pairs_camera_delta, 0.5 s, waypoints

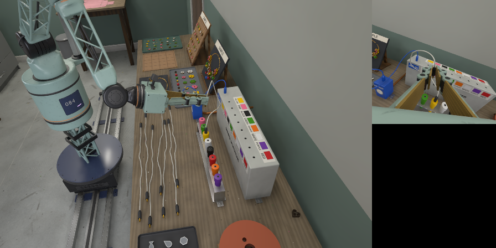R 64 -98 992, 93 1 36, 30 49 -82, 11. Camera 844, -7 -75 -66

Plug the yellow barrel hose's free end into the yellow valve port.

position x=+87 y=-31 z=+47 rotation rx=+11.5 ry=+12.6 rz=-0.1 grip=-11
